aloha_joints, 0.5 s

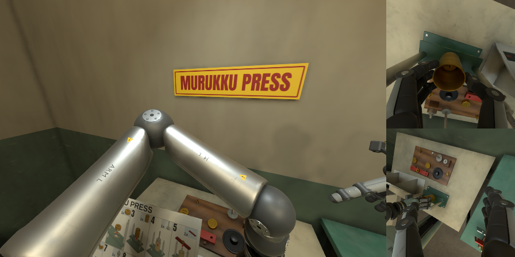R joints 150 53 -125 103 -71 45 -149, 515 -254 1145, 15 38 -91, 42 -86 -29, 126, tips 0 -75 145, 23 74 147, 0 74 147, -23 74 147. L joints 117 6 -104 120 -67 17 127, 359 -35 909, 0 -1 -100, -21 98 -1, 52, tips 0 33 144, 23 -31 146, 0 -37 147, -23 -27 146. Torso joints 647. Base. Head 22 19. Camera 141 33 1417, 88 36 -32, 38 -93 0
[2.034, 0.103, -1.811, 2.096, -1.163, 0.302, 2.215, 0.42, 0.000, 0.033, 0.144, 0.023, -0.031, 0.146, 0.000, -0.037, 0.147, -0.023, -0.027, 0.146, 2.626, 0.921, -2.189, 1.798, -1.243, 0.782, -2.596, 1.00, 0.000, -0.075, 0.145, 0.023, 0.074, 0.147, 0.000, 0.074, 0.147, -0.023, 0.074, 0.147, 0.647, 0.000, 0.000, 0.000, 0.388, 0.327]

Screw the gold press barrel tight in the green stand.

[2.122, 0.074, -1.895, 2.096, -1.049, 0.337, 1.071, 0.30, 0.000, 0.003, 0.134, 0.023, -0.015, 0.142, 0.000, -0.014, 0.142, -0.023, -0.016, 0.143, 2.626, 0.921, -2.188, 1.800, -1.243, 0.781, -2.594, 1.00, 0.000, -0.075, 0.145, 0.023, 0.074, 0.147, 0.000, 0.074, 0.147, -0.023, 0.074, 0.147, 0.648, 0.000, 0.000, 0.000, 0.388, 0.327]
